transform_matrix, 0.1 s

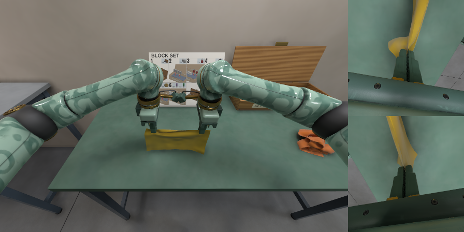R 474 -105 982, 1 1 -100, 100 0 1, 2. L 480 76 981, -1 1 -100, -100 1 1, 2. Base. Head 0 43. Camera 164 0 1342, 73 0 -68, 0 -100 0
right matrix: 0.001 1.000 0.006 0.474 1.000 -0.001 0.011 -0.105 0.011 0.006 -1.000 0.982; gripper: 0.002
left matrix: -0.006 -1.000 -0.012 0.480 -1.000 0.005 0.010 0.076 -0.010 0.012 -1.000 0.981; gripper: 0.002
base: 0.000 0.000 0.000
head: -0.002 0.750

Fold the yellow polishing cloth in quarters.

right matrix: 0.000 1.000 0.008 0.482 1.000 0.000 0.010 -0.105 0.010 0.008 -1.000 1.000
left matrix: -0.006 -1.000 -0.010 0.488 -1.000 0.006 0.012 0.076 -0.012 0.010 -1.000 0.999; gripper: 0.001
head: 0.000 0.750
